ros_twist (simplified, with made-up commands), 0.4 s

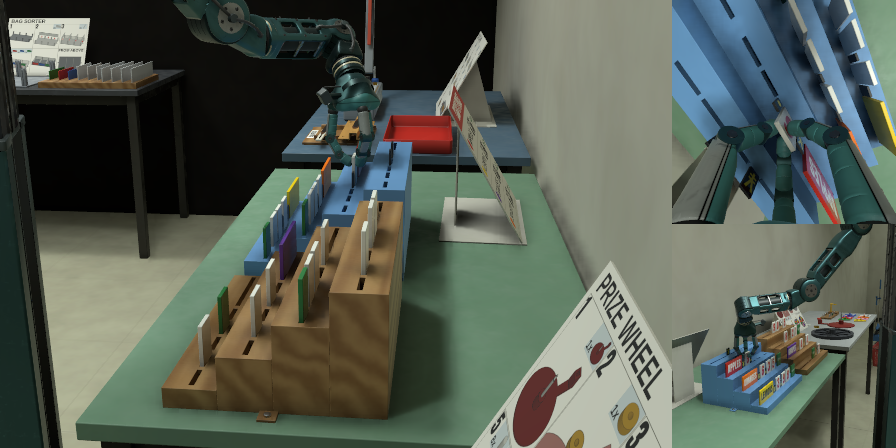R 530 88 156, 0 -18 -98, -19 97 -18, 11, tips 0 -14 153, 11 7 151, -12 7 153. Base. Camera 143 -1437 519, 21 93 -30, 97 -22 -1

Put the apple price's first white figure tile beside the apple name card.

twist: {linear: {x: 0.000, y: -0.003, z: 0.025}, angular: {x: 0.00, y: 0.00, z: 0.00}}
gripper: {position: 0.026}
thumb: {thumb_x: 0.000, thumb_y: -0.022, thumb_z: 0.000}
index: {index_x: 0.021, index_y: 0.013, index_z: 0.002}
middle: {middle_x: -0.021, middle_y: 0.013, middle_z: 0.000}
cmd_vel: {linear: {x: 0.000, y: 0.000}, angular: {z: 0.000}}
